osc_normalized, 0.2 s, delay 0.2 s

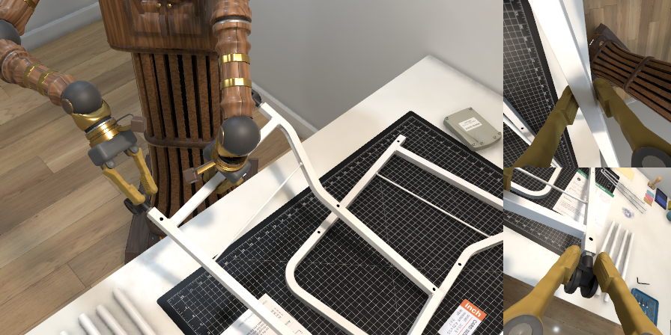R 637 22 1012, 52 56 -65, 83 -51 22, 19. L 558 155 961, -25 -25 -94, -55 -76 35, 18. Camera 1299 251 1878, -65 -2 -76, -5 100 1

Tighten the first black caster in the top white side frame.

[0.021, 0.038, -0.024, -0.103, -0.172, 0.132, 0.62, 0.000, 0.000, 0.000, 0.002, 0.002, 0.018, 1.00]
